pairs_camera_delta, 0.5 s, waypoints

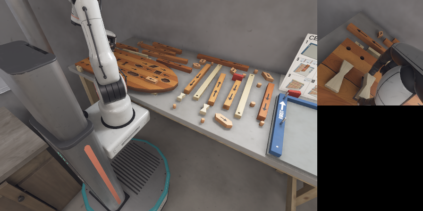R -353 -371 1087, 1 72 69, 54 -58 61, 42, tips 21 22 176, 21 108 178, 9 64 89, -14 61 79, -31 59 72. Base. Camera 1409, -1 -73 -69

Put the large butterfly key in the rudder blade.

position x=+0 y=+6 z=+5 rotation rx=-0.1 ry=+0.4 rz=+0.3 grip=-16 thumb thumb_x=+1 thumb_y=+15 thumb_z=-2 index index_x=+1 index_y=-15 index_z=-2 middle middle_x=+0 middle_y=-1 middle_z=+0 ring ring_x=+0 ring_y=+0 ring_z=+0 little little_x=+1 little_y=+0 little_z=+1 | base forward=+0 left=+0 turn_left=+0.0
